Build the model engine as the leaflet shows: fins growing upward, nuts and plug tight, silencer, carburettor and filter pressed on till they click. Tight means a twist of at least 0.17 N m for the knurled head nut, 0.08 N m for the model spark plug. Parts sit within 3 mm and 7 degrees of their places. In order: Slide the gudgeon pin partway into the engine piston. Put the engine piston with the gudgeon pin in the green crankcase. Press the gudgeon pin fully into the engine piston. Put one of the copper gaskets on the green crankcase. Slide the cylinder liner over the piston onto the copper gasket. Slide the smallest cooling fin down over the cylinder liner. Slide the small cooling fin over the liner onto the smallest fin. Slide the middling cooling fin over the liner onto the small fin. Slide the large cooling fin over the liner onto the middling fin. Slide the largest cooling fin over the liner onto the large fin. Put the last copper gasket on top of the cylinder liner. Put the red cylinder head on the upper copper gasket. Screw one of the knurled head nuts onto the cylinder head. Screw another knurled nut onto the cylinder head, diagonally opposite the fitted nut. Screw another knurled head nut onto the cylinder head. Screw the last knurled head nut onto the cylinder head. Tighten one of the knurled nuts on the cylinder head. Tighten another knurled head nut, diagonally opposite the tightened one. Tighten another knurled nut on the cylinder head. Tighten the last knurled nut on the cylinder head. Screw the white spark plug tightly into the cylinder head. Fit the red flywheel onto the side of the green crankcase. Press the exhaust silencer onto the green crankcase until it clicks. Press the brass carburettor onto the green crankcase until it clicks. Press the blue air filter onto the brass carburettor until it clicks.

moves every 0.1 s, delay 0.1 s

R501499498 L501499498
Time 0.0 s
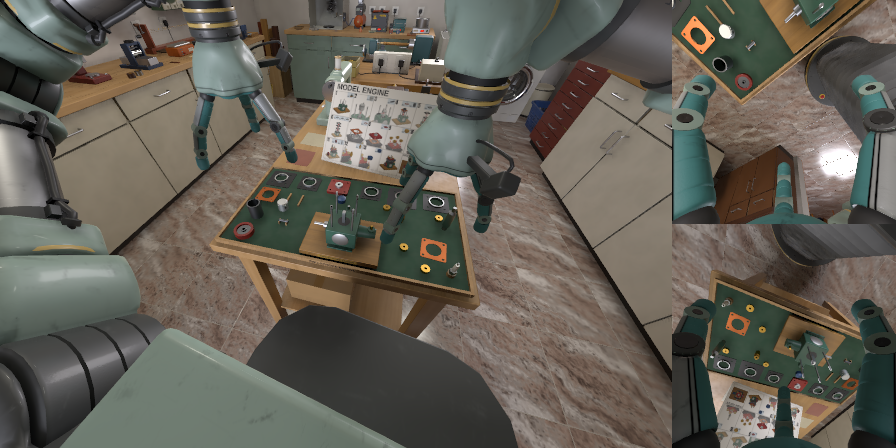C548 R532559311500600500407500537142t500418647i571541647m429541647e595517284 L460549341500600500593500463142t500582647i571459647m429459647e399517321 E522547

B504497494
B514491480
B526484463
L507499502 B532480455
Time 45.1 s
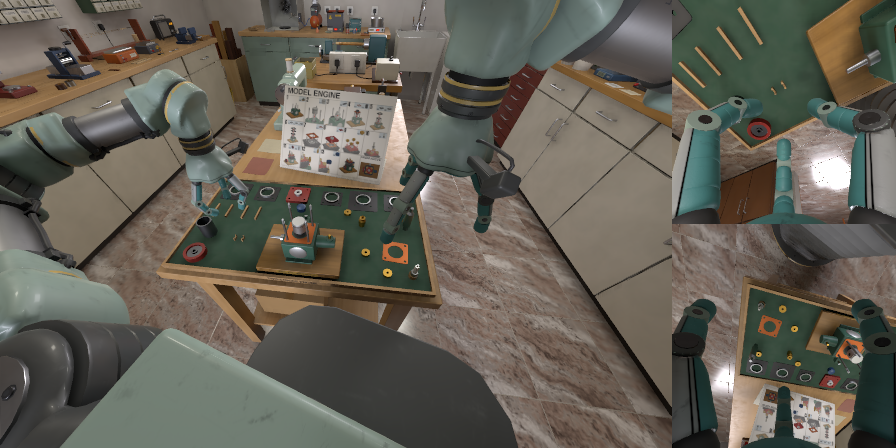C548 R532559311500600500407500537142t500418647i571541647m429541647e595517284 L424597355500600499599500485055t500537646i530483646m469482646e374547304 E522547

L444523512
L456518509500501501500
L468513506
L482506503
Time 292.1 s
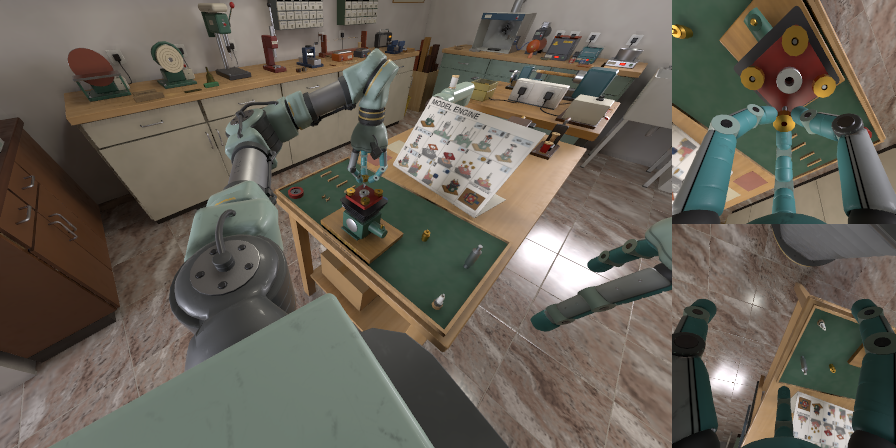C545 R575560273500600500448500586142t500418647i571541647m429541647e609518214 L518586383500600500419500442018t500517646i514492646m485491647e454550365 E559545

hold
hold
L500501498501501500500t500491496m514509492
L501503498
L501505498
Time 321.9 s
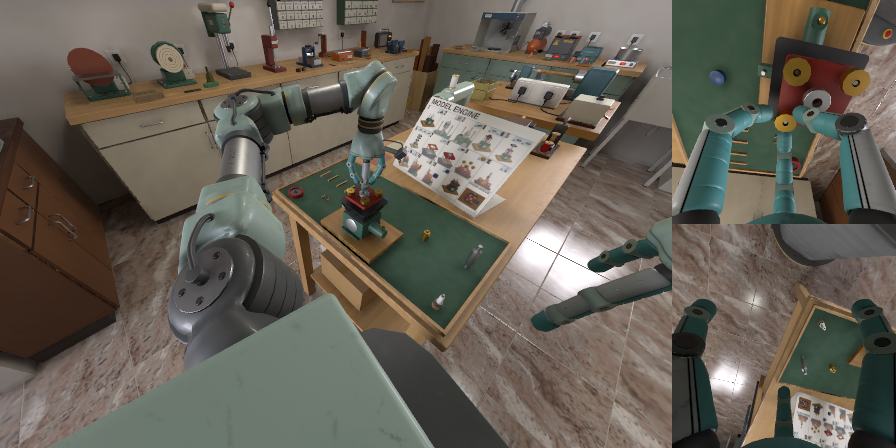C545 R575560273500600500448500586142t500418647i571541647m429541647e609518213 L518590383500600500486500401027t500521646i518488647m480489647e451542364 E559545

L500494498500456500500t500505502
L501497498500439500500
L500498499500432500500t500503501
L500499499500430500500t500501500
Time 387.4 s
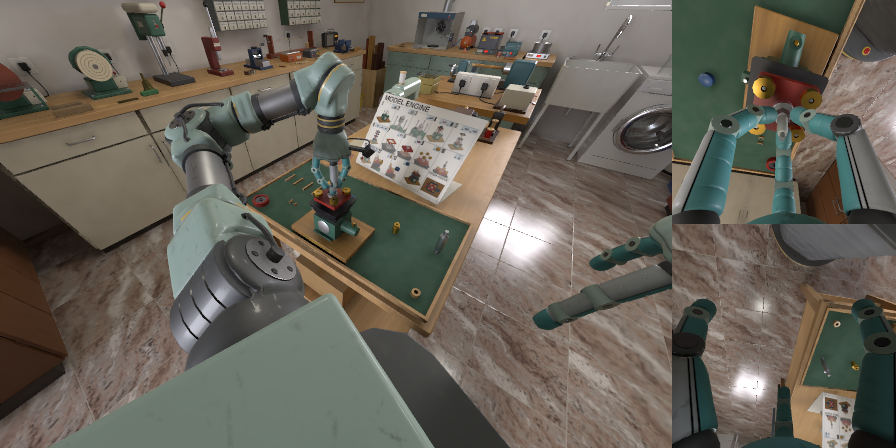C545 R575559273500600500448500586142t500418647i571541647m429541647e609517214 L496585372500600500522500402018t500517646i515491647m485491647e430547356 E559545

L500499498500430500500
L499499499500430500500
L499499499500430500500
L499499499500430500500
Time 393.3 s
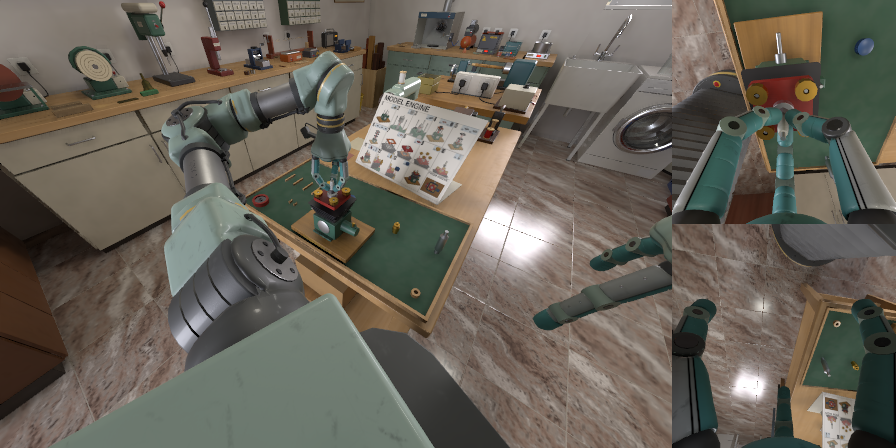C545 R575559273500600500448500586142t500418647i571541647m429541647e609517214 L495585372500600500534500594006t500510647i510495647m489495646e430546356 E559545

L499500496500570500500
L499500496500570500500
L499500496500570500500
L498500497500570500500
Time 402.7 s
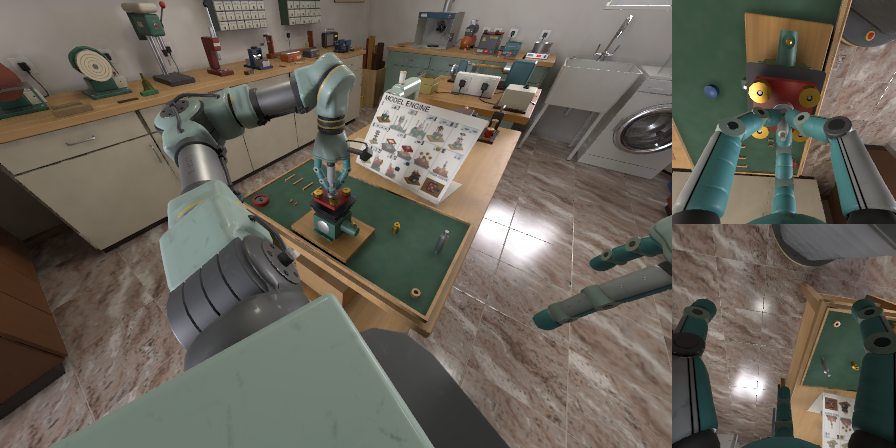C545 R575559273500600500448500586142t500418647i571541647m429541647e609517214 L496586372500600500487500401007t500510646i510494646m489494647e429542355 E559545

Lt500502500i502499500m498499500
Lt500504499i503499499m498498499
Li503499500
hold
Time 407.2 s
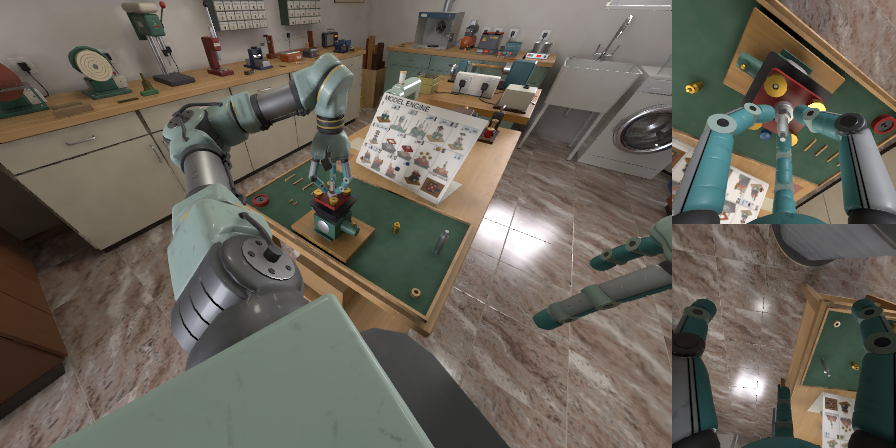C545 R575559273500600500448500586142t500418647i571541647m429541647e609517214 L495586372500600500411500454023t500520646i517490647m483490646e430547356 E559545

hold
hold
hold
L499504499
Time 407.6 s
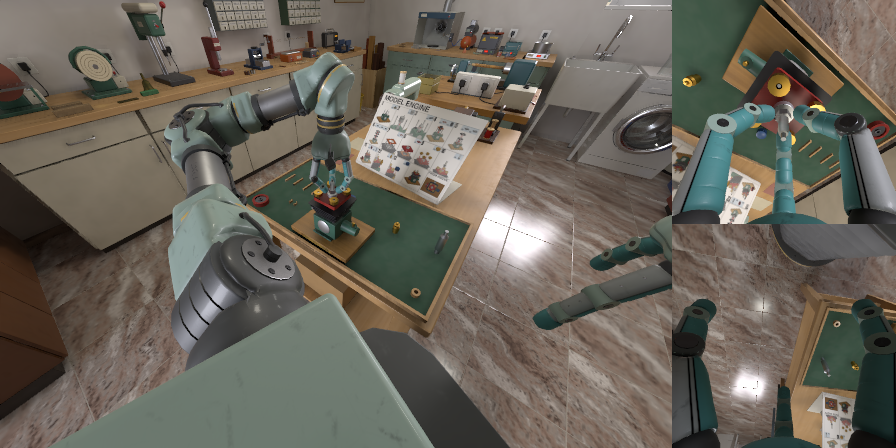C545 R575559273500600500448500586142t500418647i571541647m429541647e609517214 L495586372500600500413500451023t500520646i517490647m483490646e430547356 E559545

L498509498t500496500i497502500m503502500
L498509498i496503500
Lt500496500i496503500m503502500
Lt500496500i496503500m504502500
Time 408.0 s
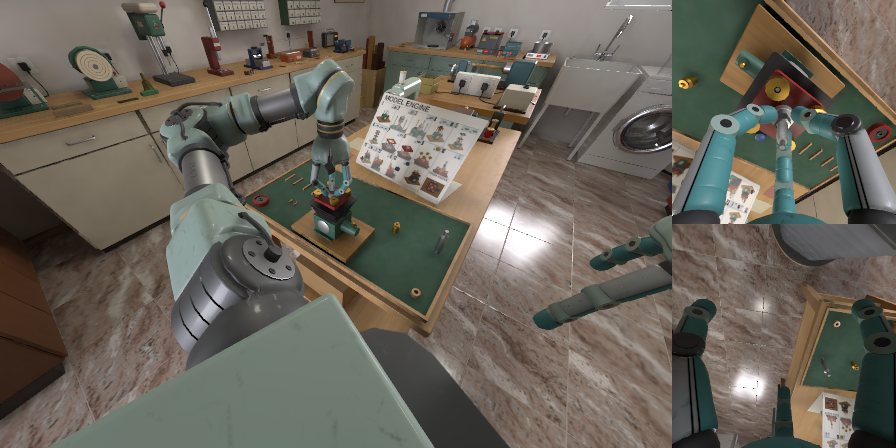C545 R575559273500600500448500586142t500418647i571541647m429541647e609517214 L495588372500600500413500451017t500516646i514492647m485491646e429546355 E559545

Lt500496500i495502500m499500500
Lt500496501i495503500
Lt500496500i499500499
Lt500497498i494503497m506503498
Lt500492495i487508492m514507494
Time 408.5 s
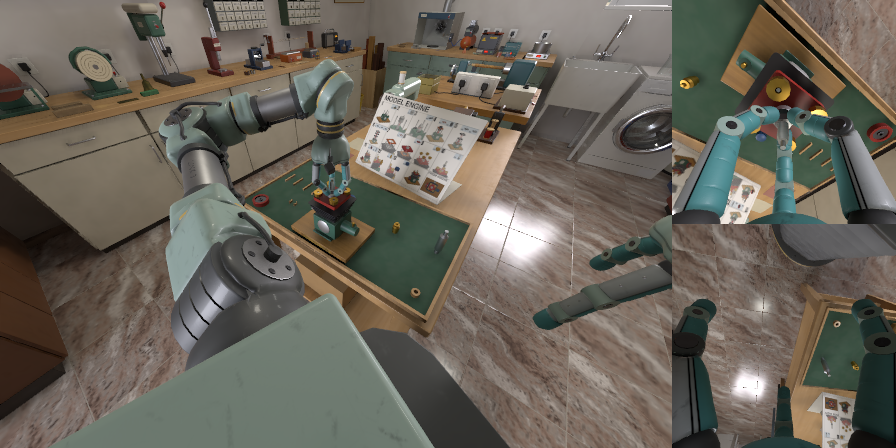C545 R575559273500600500448500586142t500418647i571541647m429541647e609517214 L495588372500600500413500451014t500512647i513492647m485492647e429546356 E559545

Lt500487492i480512487m520511489
L499500499500504500500i479512486m521511488
L499500499500522500500
L499500499500543500500
L499500499501559500500m521510488
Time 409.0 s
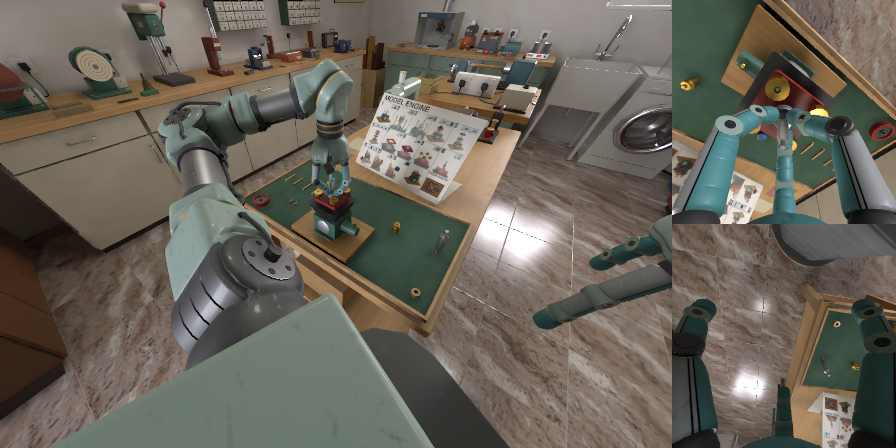C545 R575559273500600500448500586142t500418647i571541647m429541647e609517214 L495588372501600500408501461013t500512646i513492647m484493647e429546355 E559545

L499500499501566500500
L499499499501568501500t500489494i484513489m519506490e502505503
L499499499500569501500t500487493i483516488m521506489
L500499499500569501500i484519487m523505488
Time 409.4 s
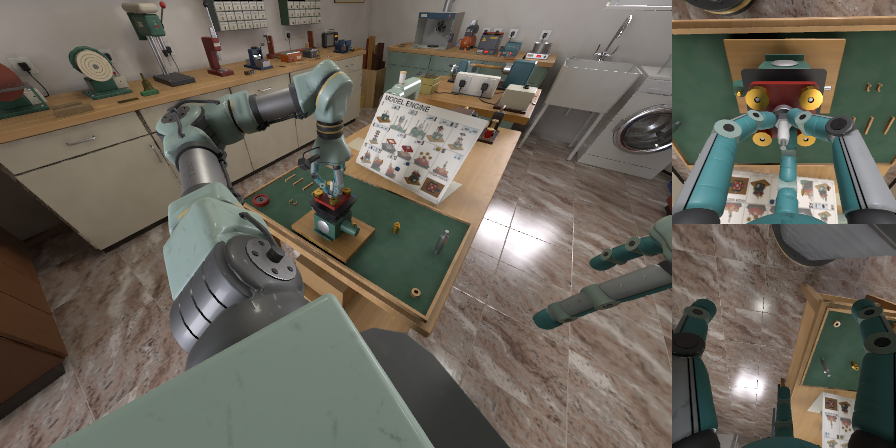C545 R575559273500600500448500586142t500418647i571541647m429541647e609517214 L495588372501600500406500534015t500512646i508485646m482499646e429546355 E559545

L500499498500569500500
L499499497500568500500t500487493
L499498496500568500500m519498491
L499498496501568500500i492523490m515499493
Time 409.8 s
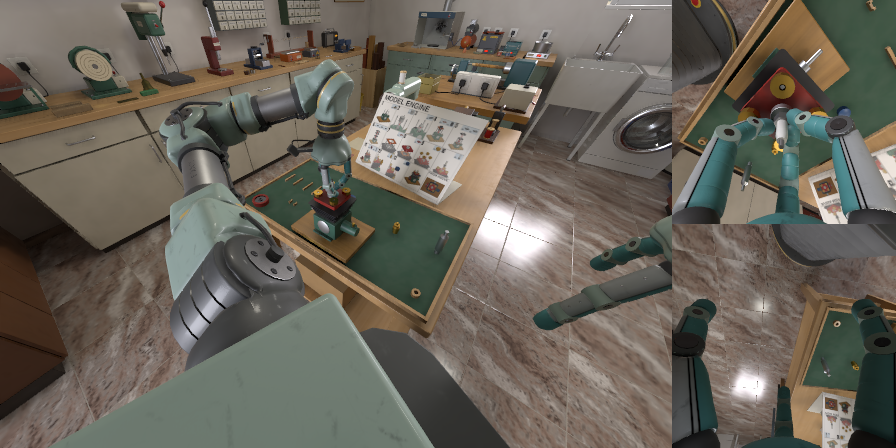C545 R575559273500600500448500586142t500418647i571541647m429541647e609517213 L495589372501600500449501586012t500512646i502481645m489504643e429546355 E559545

L499498496501568500500i497518494
L498498496501568500500
L498498496500568500500
L498498497500568500500e501501501
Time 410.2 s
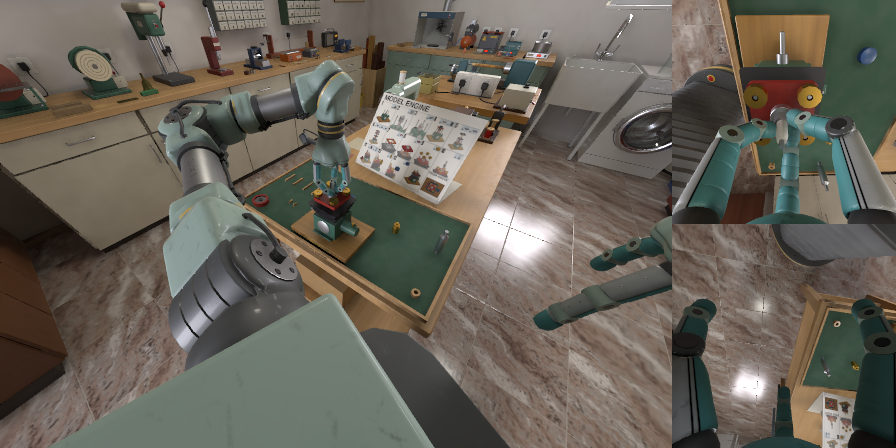C545 R575559273500600500448500586142t500418647i571541647m429541647e609517213 L496589372500600500525499597009t500511646i499485643m489504643e429545355 E559545

L498498497500568500500t500487493i498517495m514500493
L498498497500568500500i495519493m515497494
L498498496500568500500
L498498496500568501500
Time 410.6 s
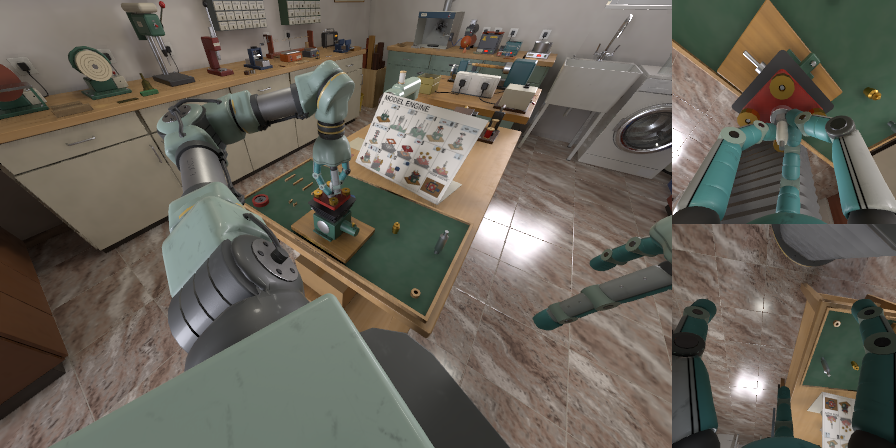C545 R575559273500600500448500586142t500418647i571541647m429541647e609517213 L496589372501600501591499542010t500511645i494486641m489506642e428544355 E559545

L498498495500569501500
L497498495500569501500
L496498498500569500500t500486493m515496494e499490498
L497498500500568500500i502512498e498491498
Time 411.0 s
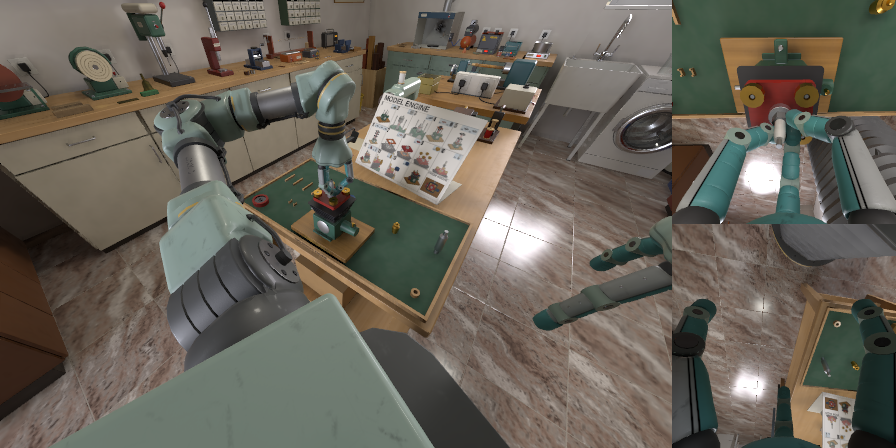C545 R575559273500600500448500586142t500418647i571541647m429541647e608517214 L496589372500600500594500465006t500510645i490492637m491506641e428541355 E559545

L497498501500568500500
L498499501501568500500t500503501i514505509m502490505
L499499502501568499500e500485497
L500499501501568499500i513505509m504491504
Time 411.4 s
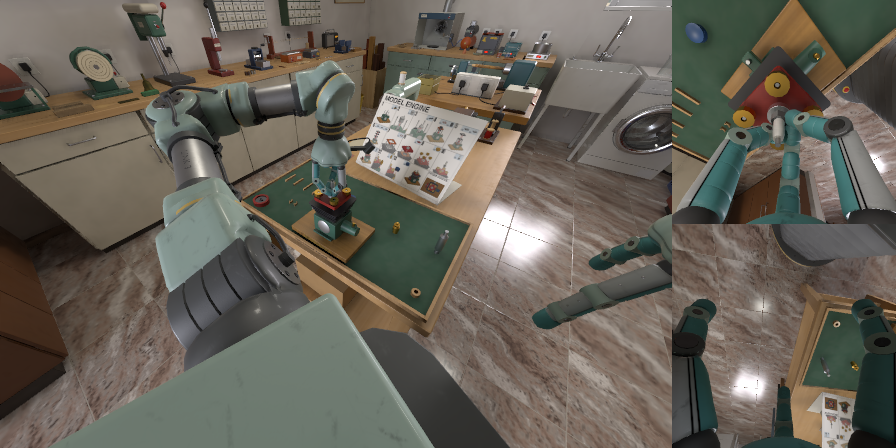C545 R575559274500600500448500586142t500418647i571541647m429541647e609517214 L495589371500600500551500414007t500510646i490493638m490506643e428538354 E559545

L501500500500565500500t500502500i521499507m497491502e501489498
L502500499500547500500t500508500i532495506m492488501
Li537494506
Lt500505500i540494508m495491500
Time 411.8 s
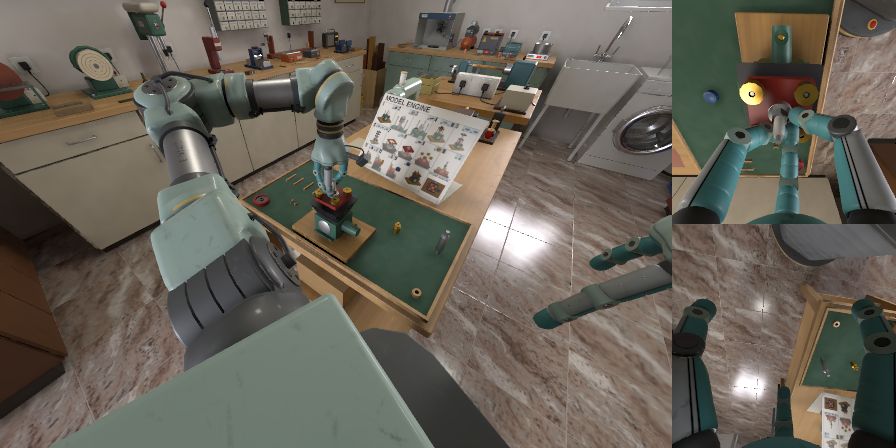C545 R576559274500600500448500586142t500418647i571541647m429541647e609517214 L495588372500600501477501403014t500518647i498489639m485497646e428532353 E559545

Li536496507m498495500
Li510501503
Li509501504
Li508502504
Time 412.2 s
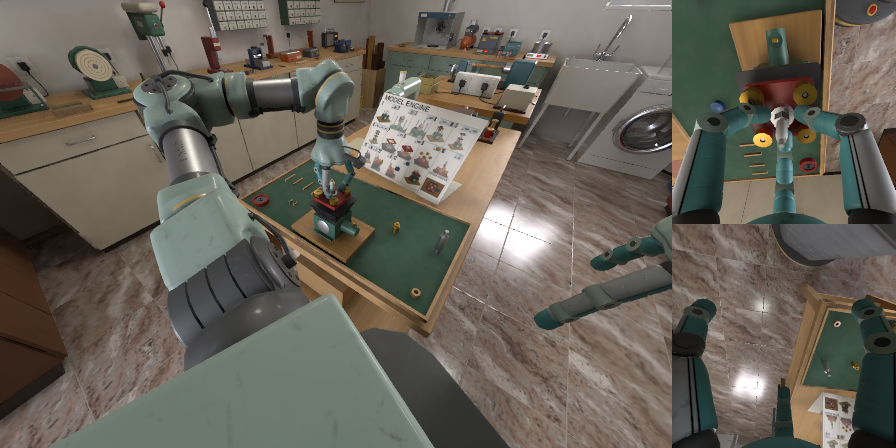C545 R576559273500600500448500586142t500418647i571541647m429541647e609517214 L495588372500600500473500404027t500521647i520487644m482490646e428533352 E559545

Li508502504
hold
Li508501504
hold
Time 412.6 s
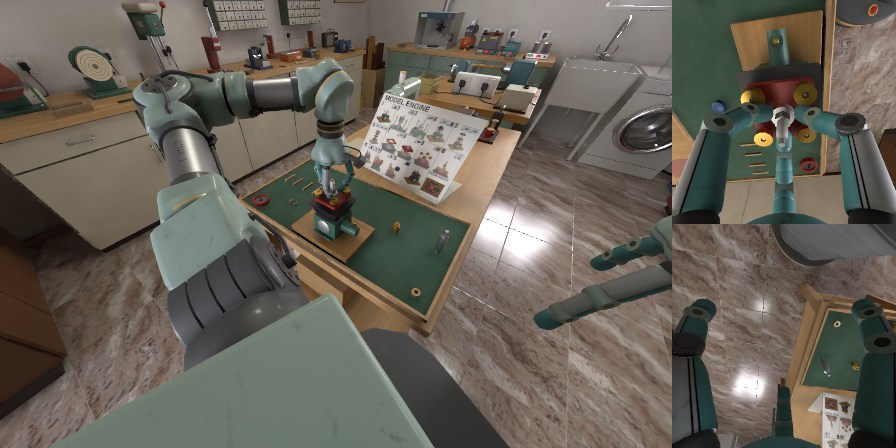C545 R575559273500600500448500586142t500418647i571541647m429541647e609517214 L495588372500600500473500404026t500521647i519489646m482490647e428533352 E559545

hold
hold
hold
L499494498
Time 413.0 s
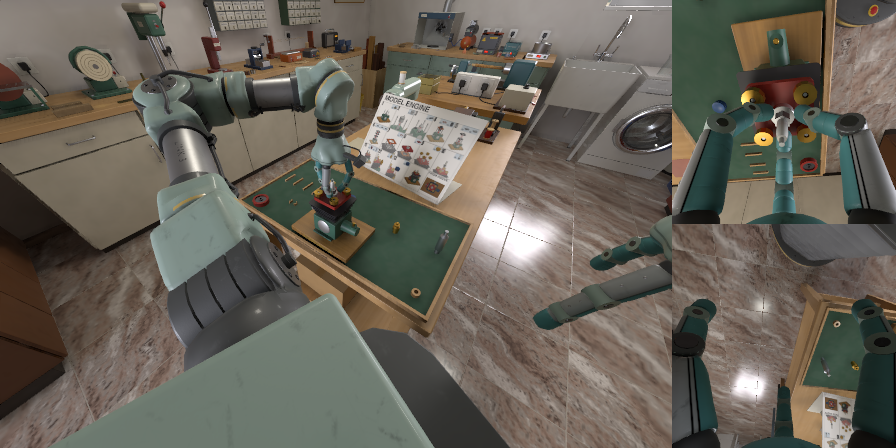C545 R575559273500600500448500586142t500418647i571541647m429541647e609517214 L495588372501600500473500404026t500521647i519490647m482490647e428533353 E559545

L499486498i508500502
L500475498
L500467498i502499500
L499468498i495499498
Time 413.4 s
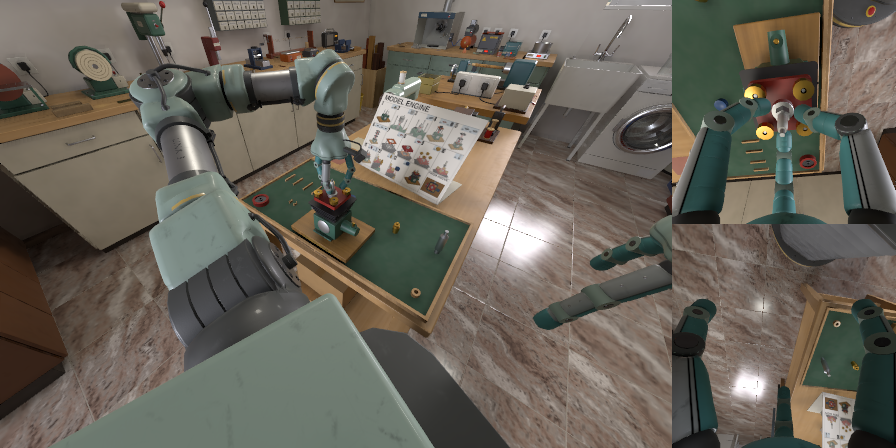C545 R575559273500600500448500586142t500418647i571541647m429541647e609517214 L495583372500600500473500404030t500521647i525490649m482490647e428530352 E559545

L499474498i493500498
L499484498
hold
hold
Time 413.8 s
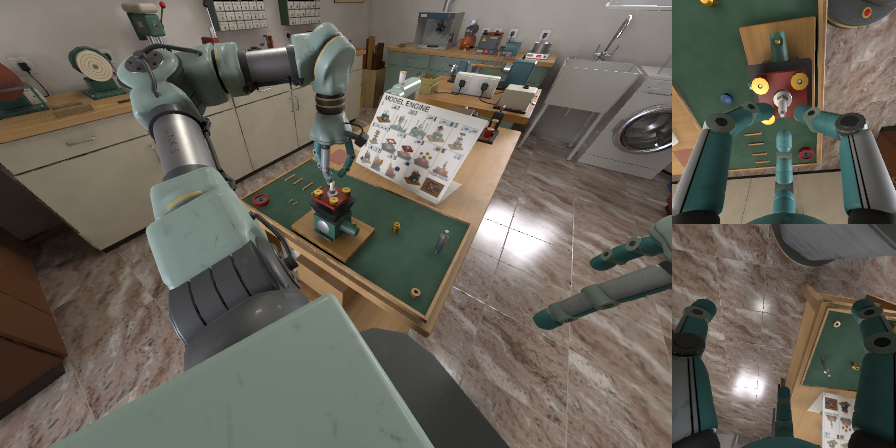C545 R575559273500600500448500586142t500418647i571541647m429541647e609517214 L495576372500600500473500404026t500521647i519490647m482490647e428524351 E559545

hold
hold
B499504505
B497514518
B494528536
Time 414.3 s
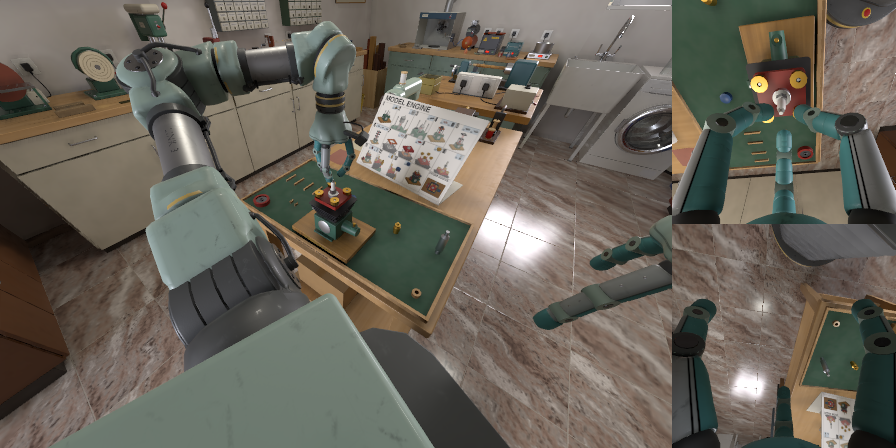C545 R575559274499600500448500586142t500418647i571541647m429541647e608517214 L495575372500600500474500404026t500521647i519490647m482490647e429524351 E559545

B490540553
B488547563
B487549564
B489544557
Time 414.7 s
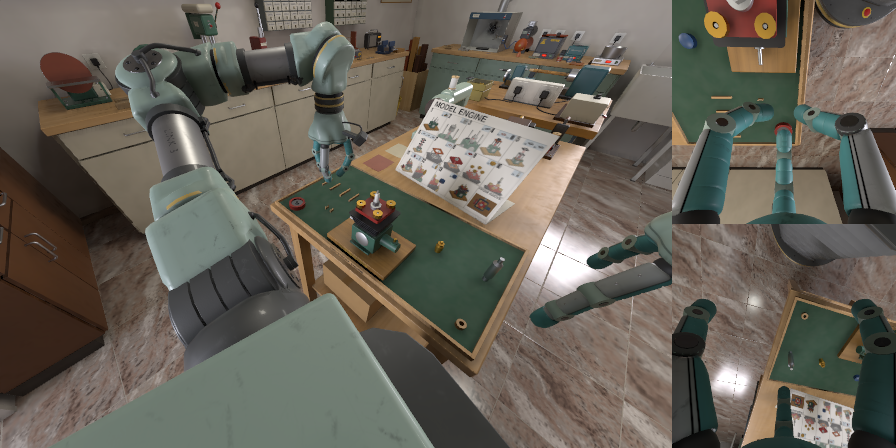C545 R574559274500600500448500585142t500418647i571541647m429541647e609517209 L495576372500600500474500404026t500521647i519490647m482490647e432524349 E559545

B492533544
B496518525
hold
hold
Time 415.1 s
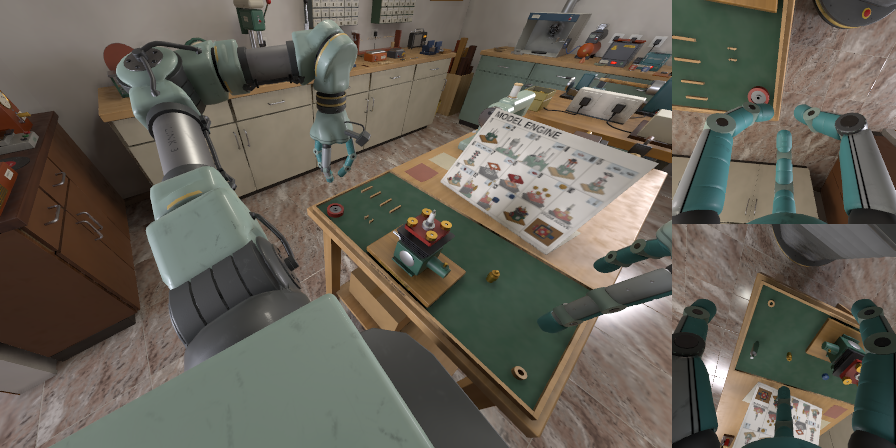C545 R576559272500600499448501586142t500418647i571541647m429541647e611517211 L496576370501600500474500404026t500521647i519490647m482490647e431523348 E559545

hold
hold
hold
hold
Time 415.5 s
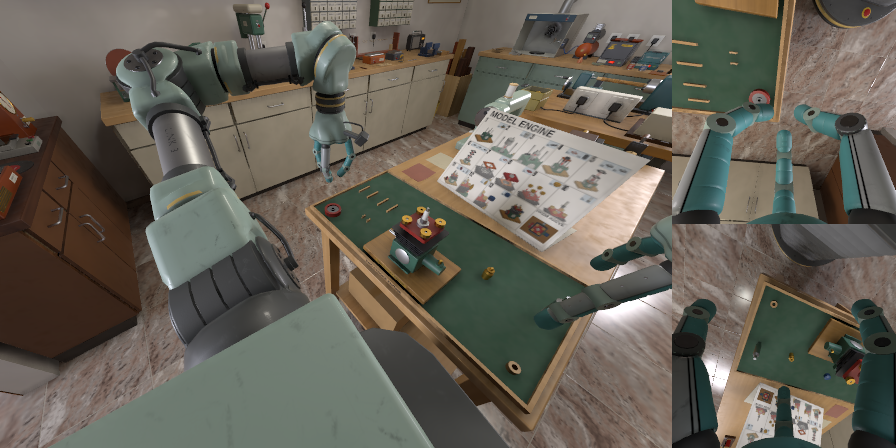C545 R575559274500600500448500586142t500418647i571541647m429541647e608517214 L495575372500600500474500404026t500521647i519490647m482490647e428524351 E559545

hold
hold
hold
hold
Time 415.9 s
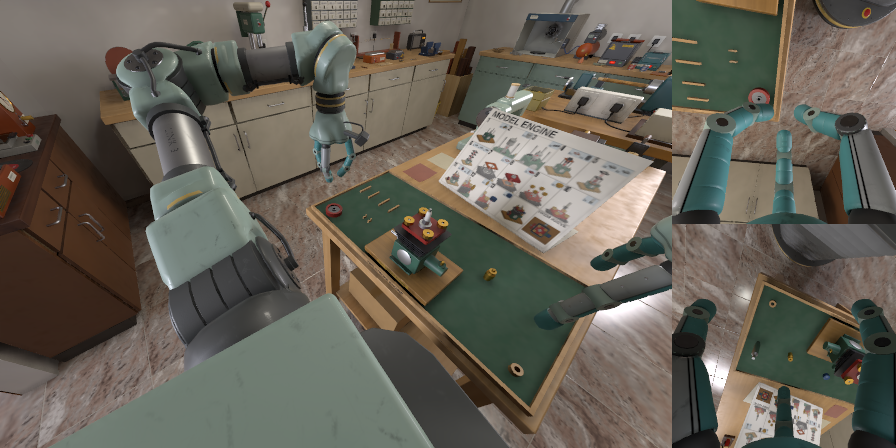C545 R575559273500600500448500586142t500418647i571541647m429541647e609517214 L495575372500600500474500404026t500521647i519490647m482490647e428524350 E559545

hold
hold
E489500
E464500
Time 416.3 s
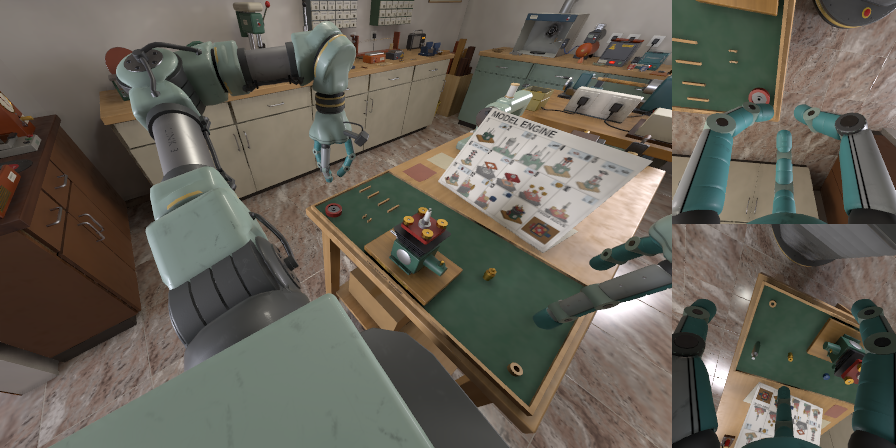C545 R575559274500600500448500585142t500418647i571541647m429541647e609517214 L495575372500600500474500403026t500521647i519490647m482490647e428524350 E558545

E433499
E411499
E409499
E431499
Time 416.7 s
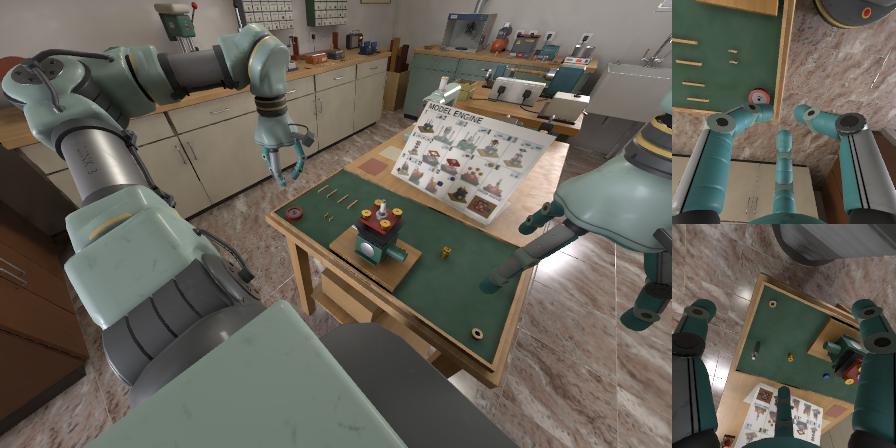C545 R561559291500600500428500570142t500418647i571541647m429541647e609517242 L459575366500600500499500400026t500521647i519490647m482490647e400524329 E544544

hold
hold
hold
hold
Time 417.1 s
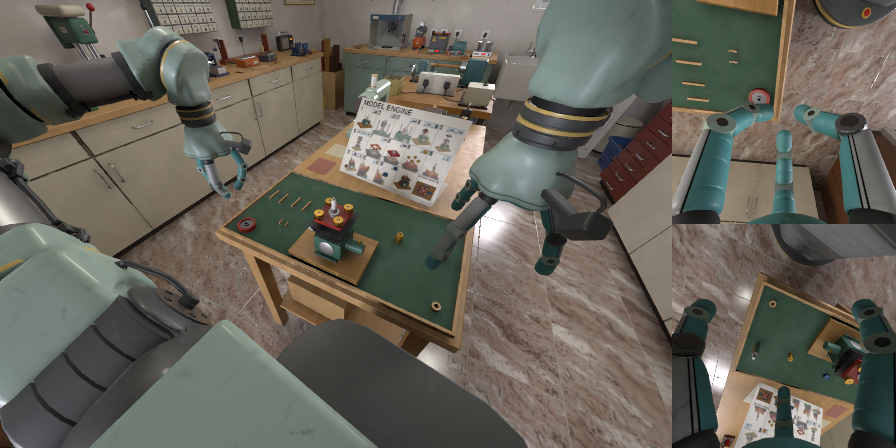C545 R548559302500600500417500555142t500418647i571541647m429541647e604517263 L434576357500600500517500402026t500521647i519490647m482490647e383524309 E533544

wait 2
L498506502501497500500t500502500i501499499m499499500
L496514506501494501500t500510500i508495499m492495500
L493526512502488501500t500518500i515491500m484491500
L490535518502484501500t500519500i517490500m483490500
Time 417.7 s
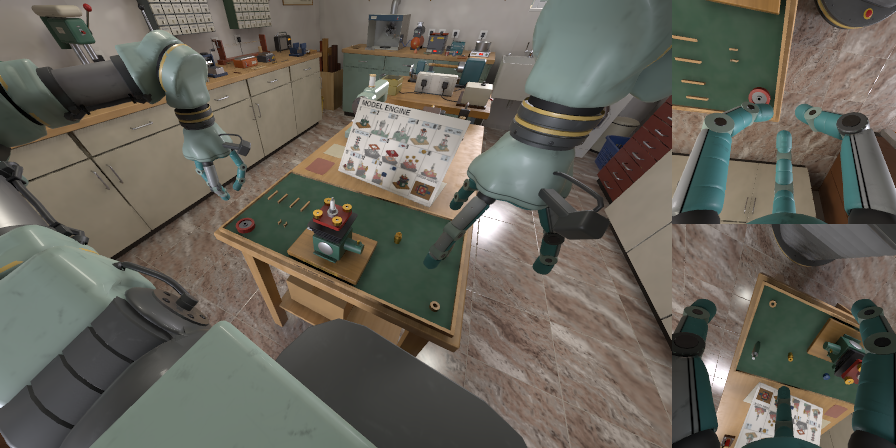C545 R548559302500600500416500555142t500418647i571541647m429541647e604517263 L433577358500600501520500402031t500524647i520489646m480488647e382525309 E533544

L488544522503481501500t500512500
L487548525503479501500e500538514
L486551525503478502500
L487550525503478502500
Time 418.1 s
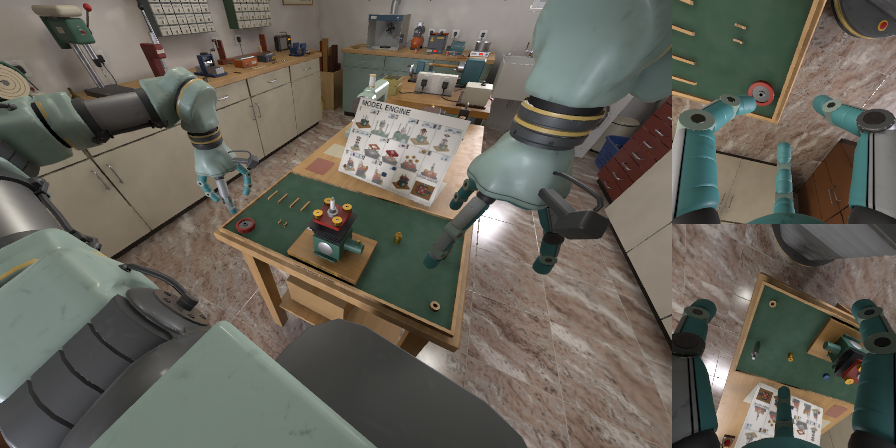C545 R548559302500600500416500555142t500418647i571541647m429541647e604517263 L430591365499600503539503408068t500543647i537479646m463479647e382534312 E533544

L489542521503481502500
R501499498 L491533516503485501500
Re499501501 L492526512503488501500e503515506
L493521509502490501500
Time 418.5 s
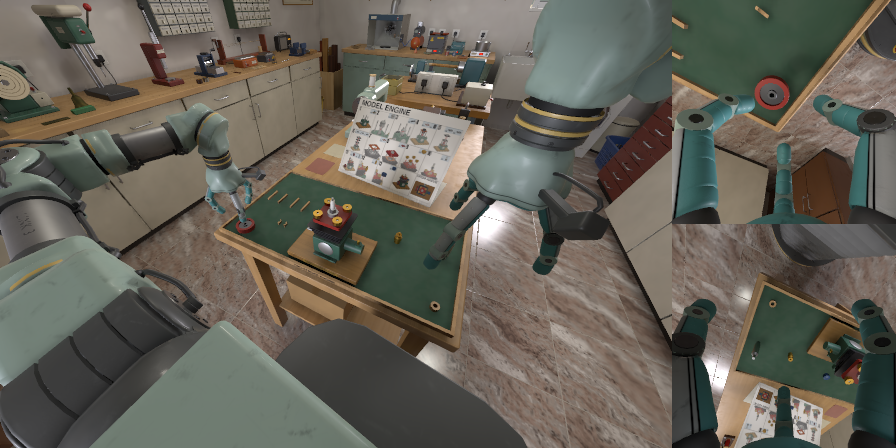C545 R548560302500600500416500555142t500418647i571541647m429541647e604517262 L426607373496600505559506420070t500543647i537479646m463478647e383548316 E533544

L494518507502492501500
L496512505501494501500
L498506502501497500500
hold
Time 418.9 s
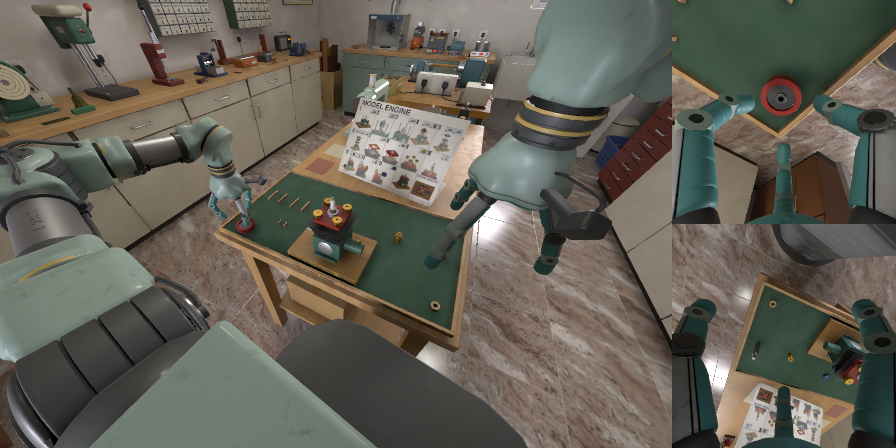C545 R548559302500600500416500555142t500418647i571541647m429541647e604517262 L424614377494600506567508426070t500543647i537479646m463478647e384546318 E533544

hold
hold
hold
hold
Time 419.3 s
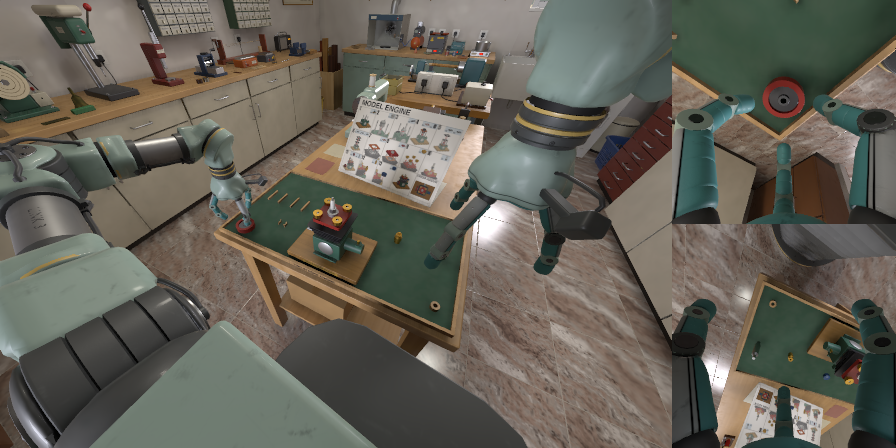C545 R548559302500600500416500555142t500418647i571541647m429541647e604517263 L424614377494600506568508427070t500543647i537479646m463478647e384546318 E533544

hold
L498497497
hold
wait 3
L501507498
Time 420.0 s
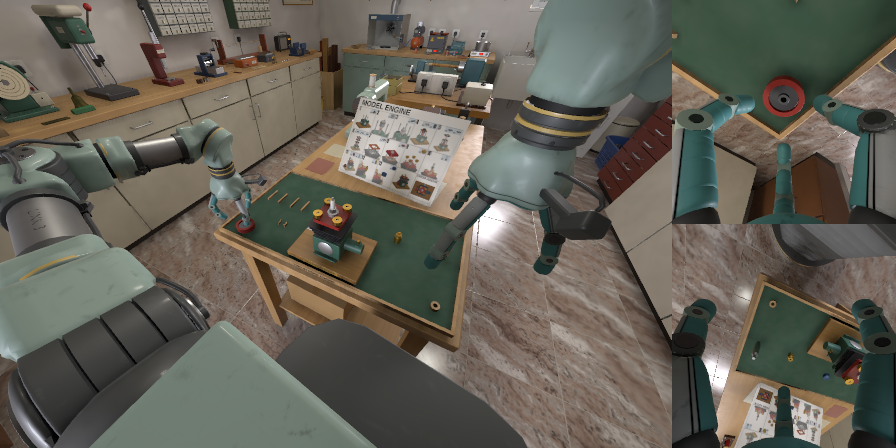C545 R548559302500600500416500555142t500418647i571541647m429541647e604517263 L424614377494600506568508427070t500543647i537479646m463478647e384546318 E533544

L502516499
L502523500500501500500
L502523500
L501521499
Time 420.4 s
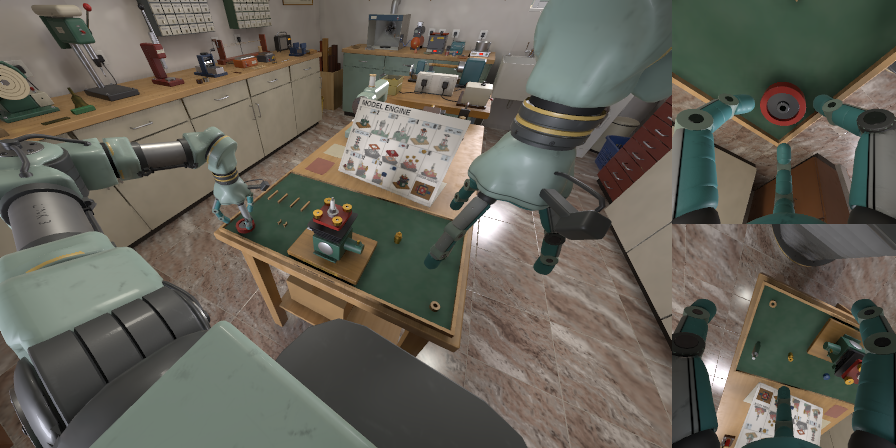C545 R548559302500600500416500555142t500418647i571541647m429541647e604517263 L424620378494600506567508427070t500543647i537479646m463478647e385545319 E533544

L500517498
L500511498
hold
hold
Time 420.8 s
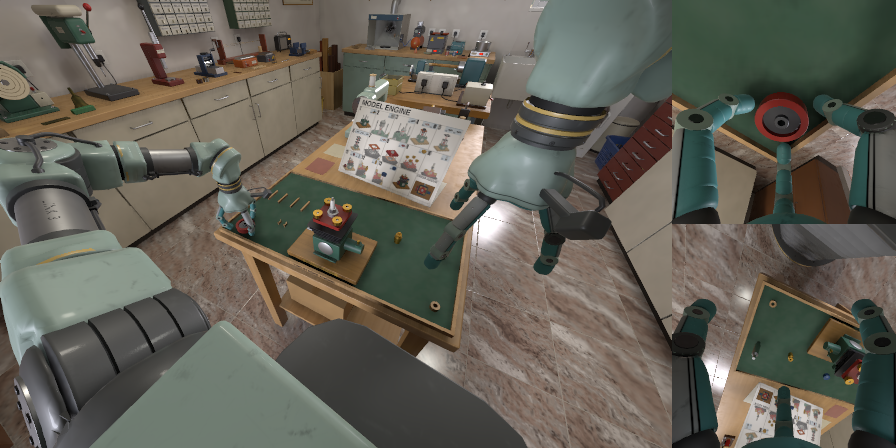C545 R548559302500600500416500555142t500418647i571541647m429541647e604517263 L425626378494600506567508426070t500543647i537479646m463478647e387544321 E533544

Lt500496500i496502500m504502500
Lt500495500
Lt500495500i496502500m504503500
Lt500495500i496502500m504503500
Lt500495500i496502500m504503500
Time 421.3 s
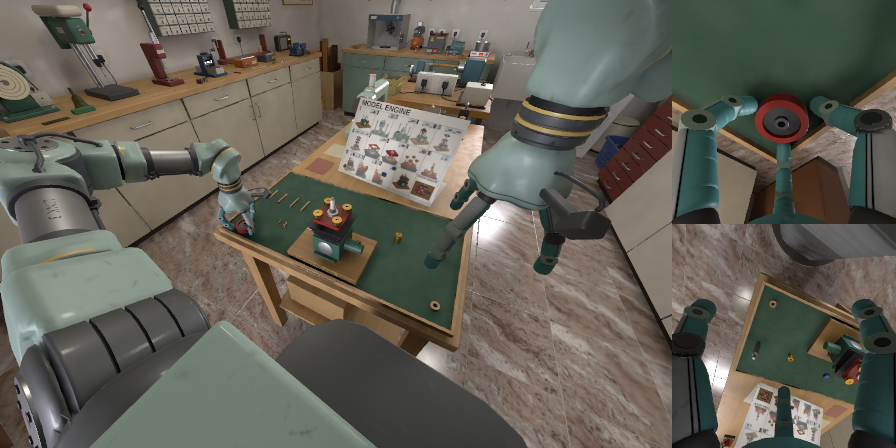C545 R548559302500600500416500555142t500418647i571541647m429541647e604517263 L425626378495600506567508426062t500539647i534480646m466480647e387544321 E533544

Lt500495500i496502500m505502500
Lt500495500i501500500m501500500
Lt500495500i501500500
Lt500497499i495502499m505502499
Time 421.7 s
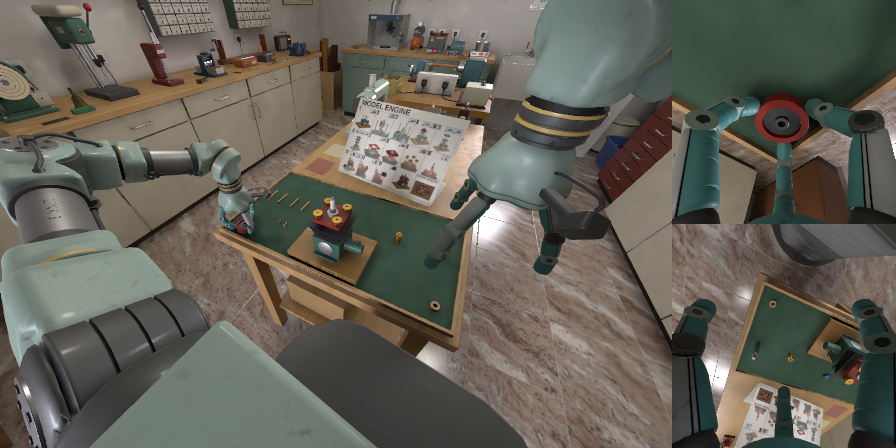C545 R548559302500600500416500555142t500418647i571541647m429541647e604517263 L425626378495600506567508426055t500533647i533481647m468482647e387544321 E533544

Lt500494498i489506497m511506497
Lt500490497i484509495m515509495
Lt500490497i484509495m515509495
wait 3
Li485508496
L500498499
hold
hold
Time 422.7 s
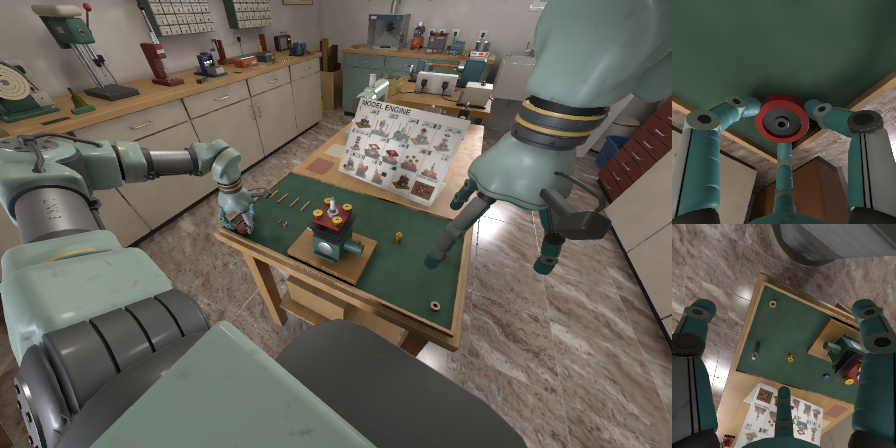C545 R548559302500600500416500555142t500418647i571541647m429541647e604517263 L425626378495600506567508426052t500532646i531482646m470483647e387544321 E533544

hold
L502491499499499498500
L506483499497497496500i485507495m516507495
L516471501492493489500
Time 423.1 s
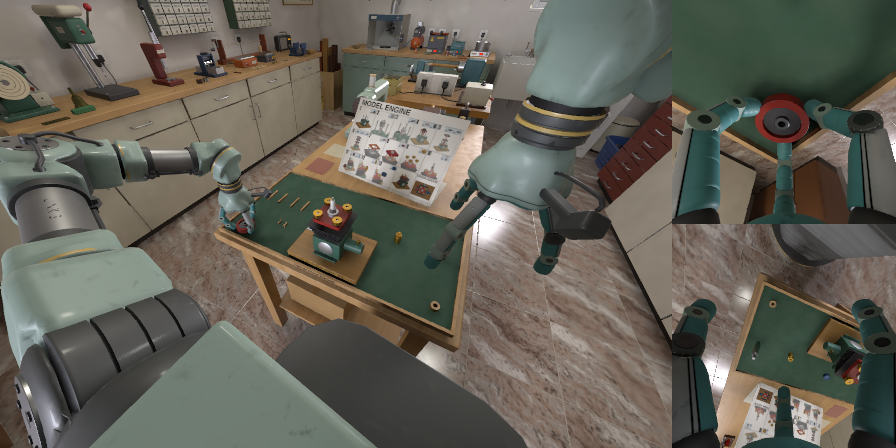C545 R548559302500600500416500555142t500418647i571541647m429541647e604517262 L425625378496600505568507427052t500532646i531482647m470484647e387544321 E533544

L526463502486490482500
L536454503481486475500
L542451504478484471500
L543453504478483470500
